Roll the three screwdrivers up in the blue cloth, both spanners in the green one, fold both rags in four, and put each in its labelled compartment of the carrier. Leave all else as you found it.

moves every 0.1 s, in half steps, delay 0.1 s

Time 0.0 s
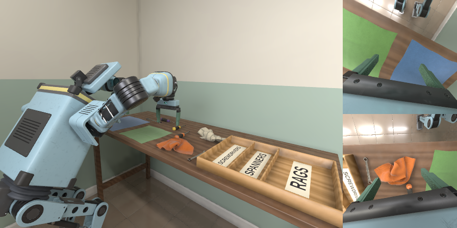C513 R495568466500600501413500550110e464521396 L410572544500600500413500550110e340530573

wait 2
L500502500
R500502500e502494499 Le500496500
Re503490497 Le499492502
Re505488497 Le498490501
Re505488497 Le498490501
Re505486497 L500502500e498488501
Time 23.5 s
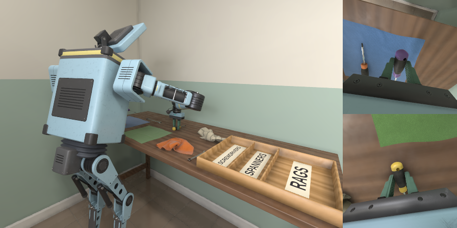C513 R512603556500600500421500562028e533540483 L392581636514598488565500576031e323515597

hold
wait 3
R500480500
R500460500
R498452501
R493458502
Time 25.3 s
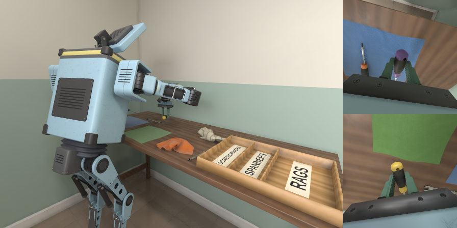C513 R488582561500600500404501528028e530535496 L392581636514598488565500576031e323515597

R398486527501468502500e460502574
R402488526502470501500e456498573
R409492524500468500500
R415492525500468500500
R419498524499470502500
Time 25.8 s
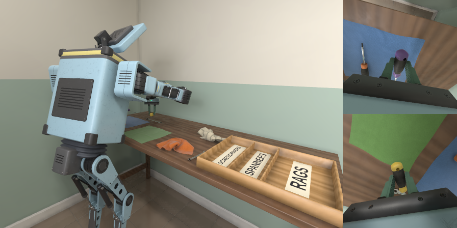C513 R461579568500600500400500498028e519536516 L392581636514598488565500576031e323515597

R424502523501470502500
R424504523502472501500
R423506525502472501500
R421510527500470500500
R421512527500470500500
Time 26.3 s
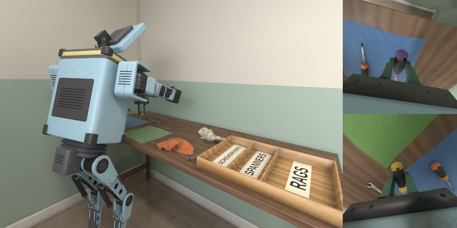C513 R439580575500600500405500470028e503537530 L392581636514598488565500576031e323515597

R423512527502472501500e436494539
R427512526502472501500
R434514524502470501500
R438516523501470502500
R445516519499472502500
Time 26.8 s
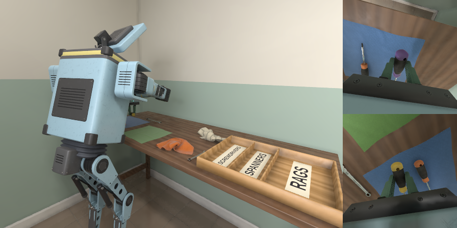C513 R419584582500600500417500444028e485536540 L392581636514598488565500576031e323515597

R454518517500472500500
R465518514502472501500
R475518508502472501500
R484524506
R491530504500494500500
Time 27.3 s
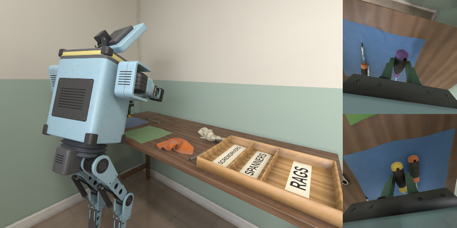C513 R409589586500600500434500425028e474537544 L392581636514598488565500576031e323515597

R493534502
R495538503
R495540503
R498538501
R498526501
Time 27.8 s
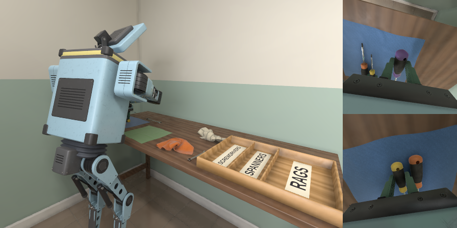C513 R407599587500600500435500424028e471542543 L392581636514598488565500576031e323515597

R498518499
hold
R500502500
hold
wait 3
R500500500500500500510
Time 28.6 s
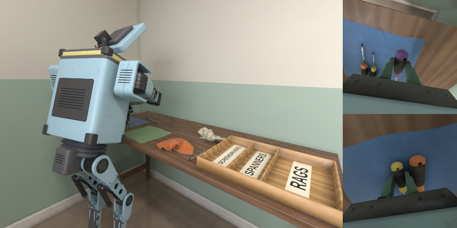C513 R407603587500600500435500424028e470544542 L392581636514598488565500576031e323515597

R500500500500500500507
hold
hold
R500494500e501490502
R500486500
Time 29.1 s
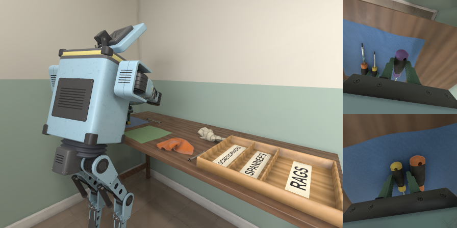C513 R407603587500600500435500424035e470544542 L392581636514598488565500576031e323515597

R500472500
R501462498
R502454501
R502456501
R501460488500500500504 L499500498
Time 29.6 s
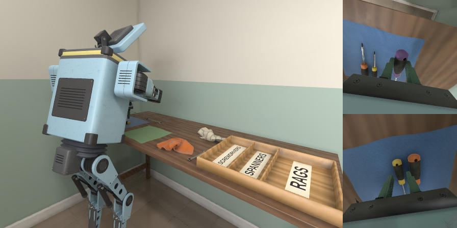C513 R407593587500600500435500424035e471539543 L392581636514598488565500576031e323515597

R502466469 L496500493
R500468446500500500503 L492500483
R494472420e529496493 L486502474e475492493
R488476410498500499503e524500494 L484504467e469490492
R483482413e512506495 L482502464
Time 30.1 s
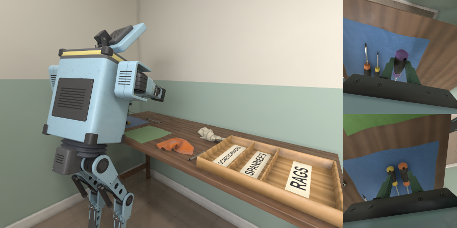C513 R407584573500600500435500424045e477537543 L390582631514598488565500576031e319514596

R477494422501502502500e503512497 L478508457
R470502434505500505500 L475512446
R466510441506500508504 L470522432498502499500
R463512445506500510500 L470524426
R467514452506500510500 L473526431
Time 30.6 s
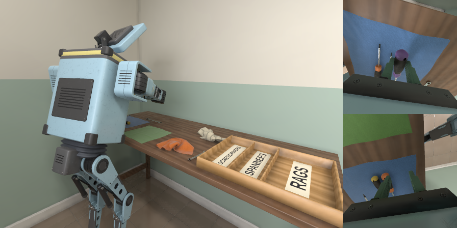C513 R399584554496600505434501425049e478540542 L383586617514598488566500575030e308514592

R476510465508500510500 L479520445500502500500e471502486
R485506479506500508500 L486512465
L495504486
R499500498
hold
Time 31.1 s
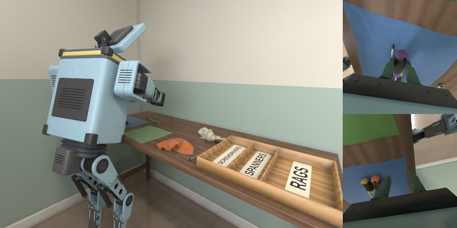C513 R395586547489599509434500425049e476545540 L379590606514598488567500575030e301515589

L500500500
L499506498
L497516495
L495522495
L495522495
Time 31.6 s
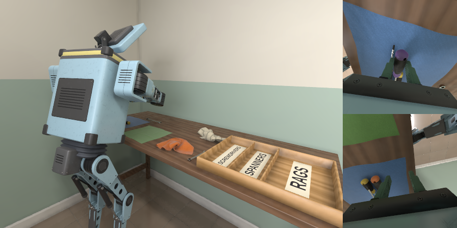C513 R395586547490599509434500424049e476545540 L379592606514598487567500575030e301516589

L499520496
L501520498
L500520500
L500520500
L500516500501500498500
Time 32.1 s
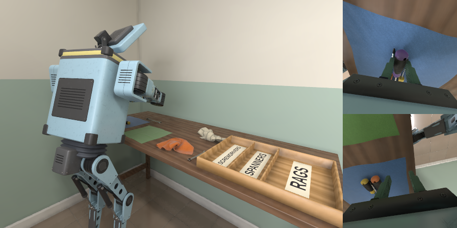C513 R395586547490599509434500424049e476545540 L378598605514598487567500575030e301518589

L500512500
L498508499
hold
hold
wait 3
L500498500500500500512
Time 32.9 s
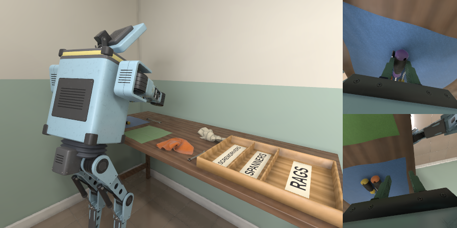C513 R395586547490599509434500424049e476545540 L378601605515598488567499575030e301520589

hold
hold
hold
L500490500
L498472501
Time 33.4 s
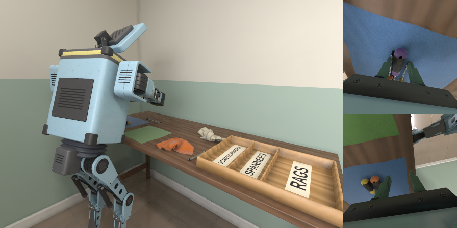C513 R395586547490599509434500424049e476545540 L378600605515598488567499575042e301520589

L497458505e493478496
L494452507e491474496
R499502502499500498497 L485460502501500502497
R497504505495500495500 L473480491506500508500
R493506511494500492494 L459490481511498513496
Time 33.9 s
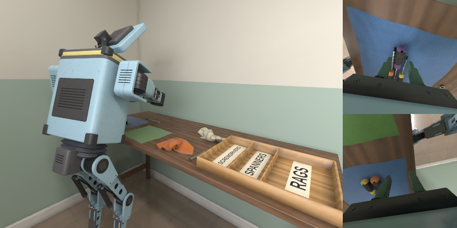C513 R395587547491599508434500424046e476545540 L376590605513598489567499575039e298515587

R490510514492500492500 L443496466511498513500
R490512514492500490495 L437496457511498513500
R490514514492500490500 L442496454511498513500
R490522514494500492500 L450508456508500510500
R492532514 L459526458
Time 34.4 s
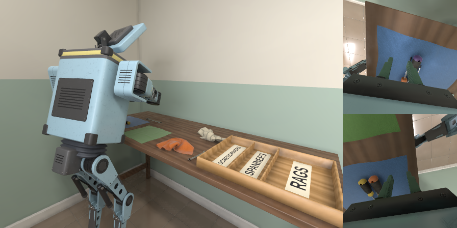C513 R392590551499600501434500425036e469544542 L361589595501600500565499576038e288514580

R494536515 L466536462499500502497
R495532511 L475538471500500500497e484508483
R496522507 L484530481
R499510504 L494514492
hold
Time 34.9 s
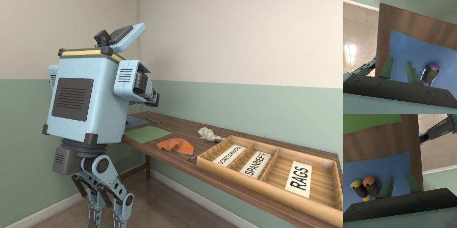C513 R391597554500600500434500425036e466546541 L353597587500600500565500576035e282516575

hold
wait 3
R497512495 L499512498
R496522493 L499522498
R495524495 L497524497
R497520497 L499518498
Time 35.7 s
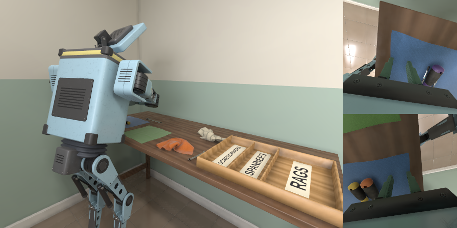C513 R390600553500600500434500425036e466548541 L353600587500600500565500576035e282517575

R499516498 L501516498
R500512500 L500512500
R500510500 L499510502
R500508500 L500508500
R500506500 L500506500
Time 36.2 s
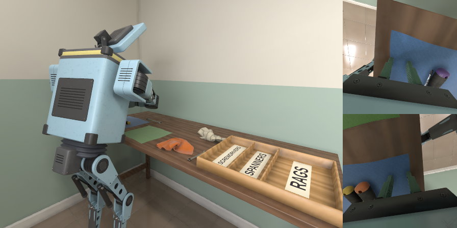C513 R390604553500600500434500425036e466550540 L353604587500600500565500576035e283519576

R500504500 L500504500
hold
hold
R500504500 L500504500
R500506500 L500508500
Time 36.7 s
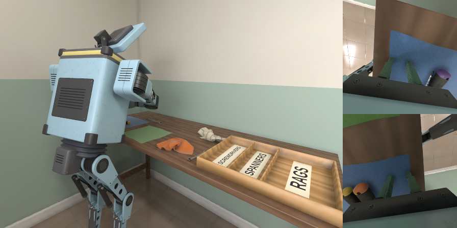C513 R390605553500600500434500425036e466550540 L353605587500600500565500576035e283519576

R500508500 L501510498
R500510500 L501512498
hold
R500512500 L498514499
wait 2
R500508500 L498510499
R500504500498500499494 L500504500498500499495
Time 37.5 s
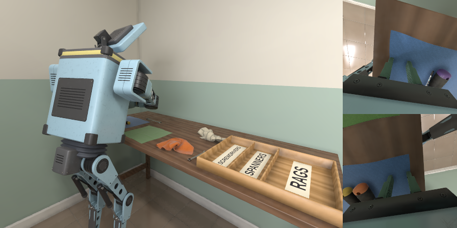C513 R390605553500600501434501425036e465550540 L353605587500600500566500576035e283519576

hold
R502504501499500502494 L502504501500500500492
R503504503 L501504502
R505504505500500500494 L503504505500500500493
R507504506 L504504507
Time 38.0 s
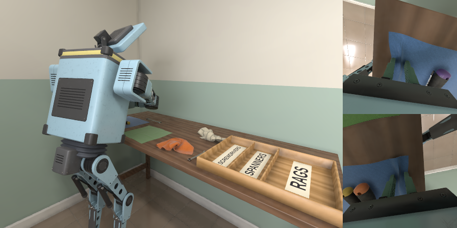C513 R390605553500600500434500425024e466550540 L353605587500600500565500576025e283519576

R507504506498500499494 L506504508500500500493
R508504508 L506504508
R508504508500500500496 L506504508500500500496
R508504508 L504504507
R507504506500500500497 L504504507500500500497
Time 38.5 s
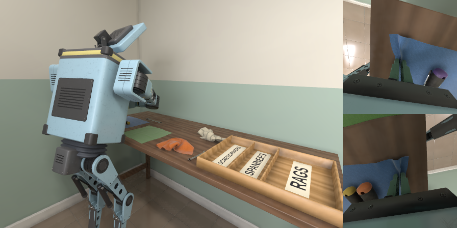C513 R391605555500600500435500424007e467550540 L355605589500600500565500576006e285519577

R505504505
R503504505501500498497 L501504502
R503504503 L501504502
R504504501500500500500 L501504502500500500497
hold
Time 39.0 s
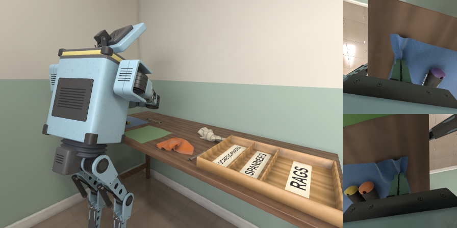C513 R392605556500600500435500424002e467550540 L356605590500600500565500576002e285519578

hold
hold
R501496502 L501496502
R501486504 L502486501
R502478507 L504478501
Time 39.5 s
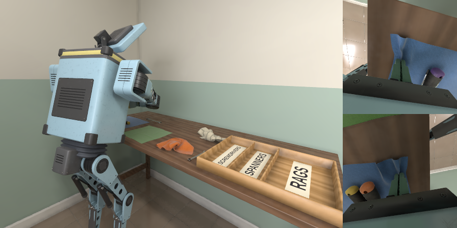C513 R392604556500600500435500424002e468550540 L356604590500600500565500576002e285519578

R504476507 L503476503
R504474507 L505476503
R506474508 L507476506499500502500
R508472510495500505500 L508474508495500505500e515482514
R511470513491500510500e522486504 L509470513490500508500
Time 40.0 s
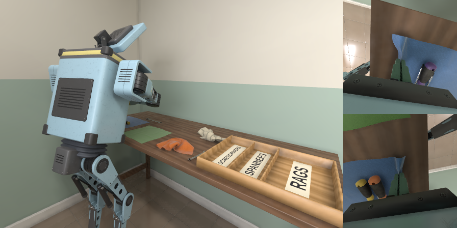C513 R394597558499600500435499424002e469547541 L357597591499600499565501576002e285517578

R516468517491500512500 L514468518489500510500
R517468521491500512500 L517468521489500512500
R519474522489500512500 L517476521489500512500
R521480524489502512500 L521480524487500511500
R522488526486502513500 L522488526486500513500
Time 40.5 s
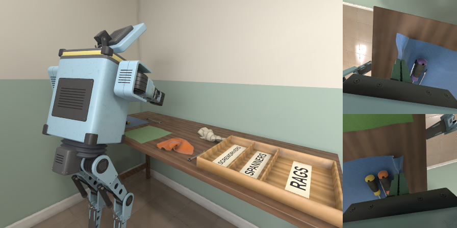C513 R398589563488599490435485425002e475544541 L361589596490599489565515575002e294513584

R525494529486500515500 L523494529484500514500
R527498532485500517500 L527498532484500514500
R528498534485500517500 L531498533484500514500
R529500532483500516500 L529500532483500516500
R527500530484502514500 L525500529483500516500
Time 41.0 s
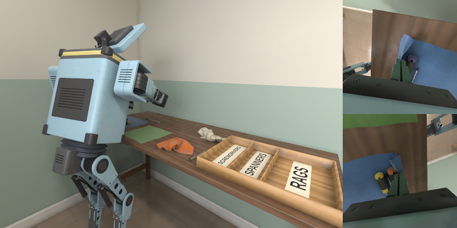C513 R405587572474594476439465429002e480545539 L369587604477594474561535571002e310512593

R526506527486502513500 L524504527486500513500
R524510527489500512500 L522510526489500510500
R522516526491500510500 L520518526489500510500
R521520524491502510500 L520520526489500510500
R519524522489502510500 L519522522489500510500
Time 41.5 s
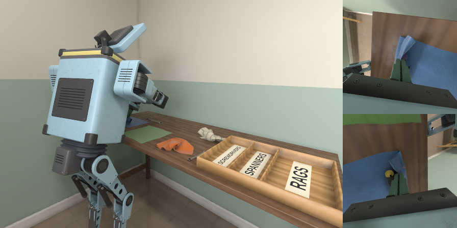C513 R412590579463586466444450435002e481547538 L375590612467587462556550566002e327516598

R518522519489502510500 L518522519489500510500
R511516513491500510500 L512518516489500510500
R506512510491500510500 L508512508489500510500
R503506505 L503506503
hold
